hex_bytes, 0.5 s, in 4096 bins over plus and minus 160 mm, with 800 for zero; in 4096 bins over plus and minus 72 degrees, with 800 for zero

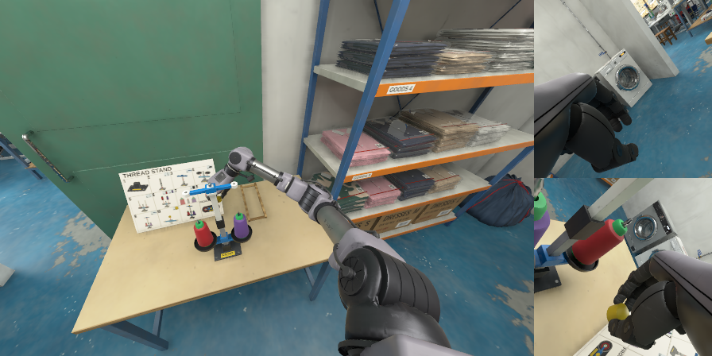R -211 569 541, -27 95 16, -69 -8 -72, 18, tips 15 30 124, 22 63 125, 5 63 125, -12 43 56, -28 40 50. L -316 653 -301, -43 90 6, 88 43 -19, 25, tips 15 -27 124, 22 -67 125, 5 -67 125, -11 -40 66, -27 -38 59. Base. Head -75 40. Camera 773, 0 64 77, 100 0 0

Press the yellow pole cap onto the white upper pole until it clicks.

76092C4897B38097B0F7D7FD7F4809800800800800800800800800800800800800800800800800800800BEB800800800800800800800800800800800800800800800800800800800800
